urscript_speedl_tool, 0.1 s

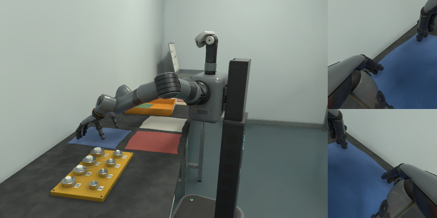R -324 489 1325, 0 100 -7, -99 1 14, 96, tips 17 -13 122, 29 105 124, 6 107 125, -18 107 121. L -359 485 1152, 2 100 7, 96 0 -27, 96, tips 17 13 122, 29 -104 124, 6 -107 125, -18 -107 121. Base. Camera 523, 0 28 96, 100 -2 0

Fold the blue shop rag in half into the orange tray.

speedl(in_tool([-0.012, 0.004, 0.055, 0.00, 0.00, 0.00]), a=5) # right
rq_move(1) # right
set_thumb([0.000, 0.000, 0.000]) # right
set_index([0.000, 0.000, 0.000]) # right
set_middle([0.000, 0.000, 0.000]) # right
set_ring([0.000, 0.000, 0.000]) # right
speedl(in_tool([-0.002, -0.001, 0.063, 0.00, 0.00, 0.00]), a=5) # left
rq_move(0) # left
set_thumb([0.000, 0.000, 0.000]) # left
set_index([0.000, 0.000, 0.000]) # left
set_middle([0.000, 0.000, 0.000]) # left
set_ring([0.000, 0.000, 0.000]) # left
set_base([0.000, 0.000, 0.00])
